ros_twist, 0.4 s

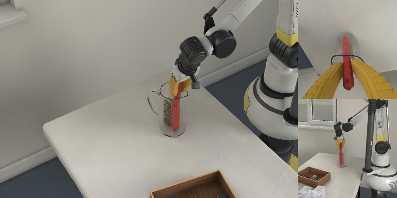R 421 220 234, 23 -24 -94, 71 71 -1, 20. Camera 204 1490 1423, 18 -70 -69, -97 -22 -3

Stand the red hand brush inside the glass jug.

twist: {linear: {x: 0.000, y: 0.000, z: -0.002}, angular: {x: 0.00, y: 0.00, z: 0.00}}
gripper: {position: 0.059}
